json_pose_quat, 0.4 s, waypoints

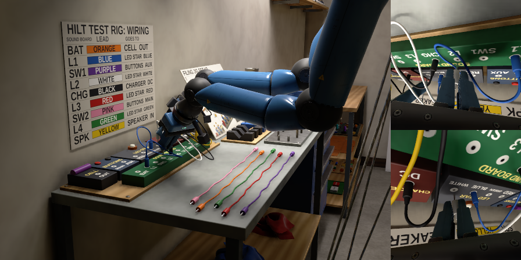R 704 -79 934, 55 38 -74, -57 82 0, 11. L 617 55 934, 61 -28 -74, 42 91 0, 11. Base. Camera 43 1092 1236, 41 -89 -22, -91 -42 -1
{"right": {"position": [0.704, -0.079, 0.934], "rotation": [0.345, -0.281, 0.889, 0.106], "gripper": 0.011}, "left": {"position": [0.617, 0.055, 0.934], "rotation": [0.352, 0.202, 0.911, -0.076], "gripper": 0.011}, "base": [0.000, 0.000, 0.000]}

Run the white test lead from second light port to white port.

{"right": {"position": [0.704, -0.079, 0.930], "rotation": [0.344, -0.282, 0.889, 0.109], "gripper": 0.000}, "left": {"position": [0.616, 0.055, 0.931], "gripper": 0.000}}
